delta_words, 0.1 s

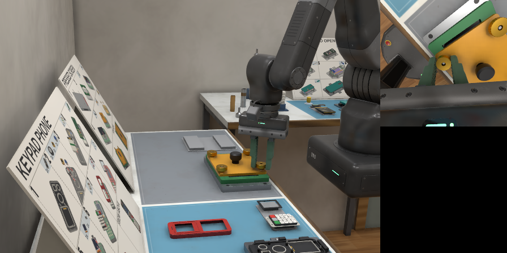R 179 375 1010, 0 100 0, -93 0 36, 25. Base. Camera 424, 0 27 96, 100 -2 0

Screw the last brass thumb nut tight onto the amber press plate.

R right 0 cw 22 close 10 B500500500
